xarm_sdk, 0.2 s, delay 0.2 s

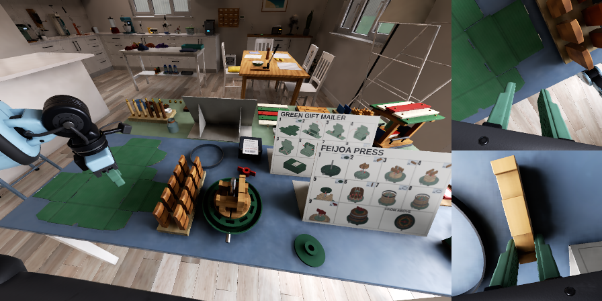R 437 -726 29, -7 0 -100, -7 100 0, 21. L 423 366 220, 1 0 -100, -67 -74 0, 31. Base. Camera 184 10 586, 73 9 -67, 12 -99 0
right.set_servo_cartesian([437.4, -725.7, 28.9, 179.9, -4.2, -175.8])
right.set_gripper_position(163)
left.set_servo_cartesian([423.1, 366.2, 220.3, -180.0, -0.4, -42.4])
left.set_gripper_position(240)
base.move(0.0, 0.0, 0.0)

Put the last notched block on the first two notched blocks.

right.set_servo_cartesian([437.6, -715.3, 90.6, 180.0, -4.2, -173.3])
right.set_gripper_position(71)
